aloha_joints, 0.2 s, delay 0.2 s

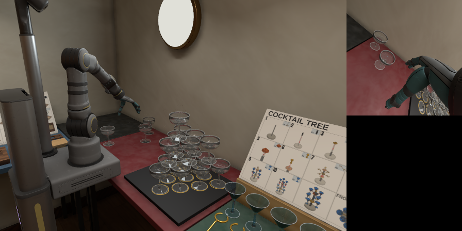R joints -45 -6 -3 128 -45 43 81, 382 186 1044, 0 0 -100, 98 -18 0, 81, tips 13 -16 100, 18 96 101, 3 96 102. Torso joints 581. Base. Camera -242 -945 1447, 61 73 -31, 77 -64 2
[-0.780, -0.108, -0.054, 2.230, -0.780, 0.747, 1.416, 1.00, 0.013, -0.016, 0.100, 0.018, 0.096, 0.101, 0.003, 0.096, 0.102, 0.581, 0.000, 0.000, 0.000]

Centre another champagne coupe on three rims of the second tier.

[-0.906, 0.116, 0.104, 2.143, -0.904, 0.750, 1.699, 1.00, 0.012, -0.017, 0.101, 0.018, 0.096, 0.101, 0.003, 0.096, 0.102, 0.581, 0.000, 0.000, 0.000]
